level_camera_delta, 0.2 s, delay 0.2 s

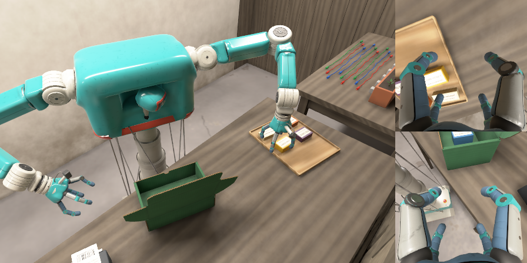R -413 805 540, 70 71 10, -38 49 -78, 91, tips 0 -52 123, 53 0 123, 0 53 123, -53 0 123. L 312 775 788, 0 100 -1, -50 -1 -86, 105, tips 0 59 123, 60 0 123, 0 -59 123, -59 0 123. Base. Camera 1676, -1 67 74, 100 2 0

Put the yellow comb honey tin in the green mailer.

R500500500t500500500i501500500m500500500r500500500 L566519576500461499499t500500500i501500500m500500500r500500500 B500500500
